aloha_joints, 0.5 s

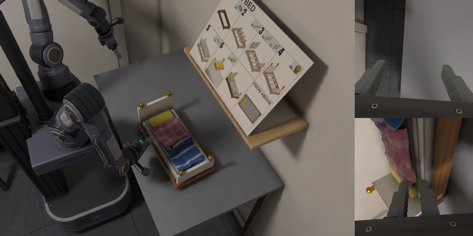R joints 42 19 -23 133 74 62 -61, 334 -318 873, 71 51 -49, -54 -5 -84, 16. L joints 32 9 38 131 -46 38 39, 369 220 901, 26 0 -97, 0 -100 0, 80. Torso joints 461. Base. Camera 138 -1022 2019, 25 54 -81, 91 -40 1
[0.552, 0.151, 0.670, 2.280, -0.801, 0.661, 0.683, 0.73, 0.741, 0.325, -0.403, 2.325, 1.295, 1.076, -1.061, 0.14, 0.461, 0.000, 0.000, 0.000]

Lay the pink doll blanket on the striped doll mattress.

[0.553, 0.151, 0.670, 2.281, -0.801, 0.661, 0.683, 0.73, 0.734, 0.286, -0.414, 2.326, 1.255, 1.069, -1.011, 0.19, 0.461, 0.000, 0.000, 0.000]
